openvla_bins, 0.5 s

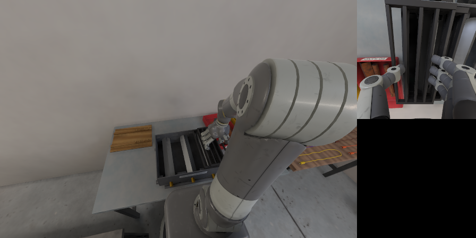R 219 146 746, -3 70 71, -98 10 -14, 61, tips 0 -40 174, 30 44 178, 0 44 178, -30 44 178. Base. Camera 787, 0 -70 -72

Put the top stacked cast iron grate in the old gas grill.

128 123 123 128 128 128 76 128 128 128 128 128 128 128 128 128 128 128 128 128 128 128
